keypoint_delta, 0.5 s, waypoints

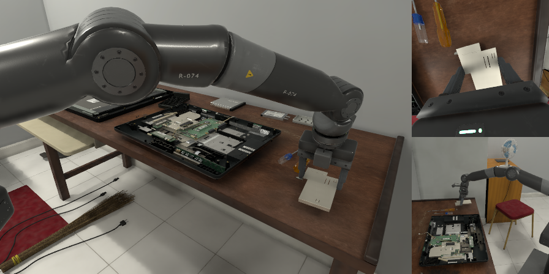R 282 367 527, 13 97 20, 84 0 -54, 77. Camera 414, 0 44 90, 100 0 0

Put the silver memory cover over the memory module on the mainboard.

R442463585513500496492500505
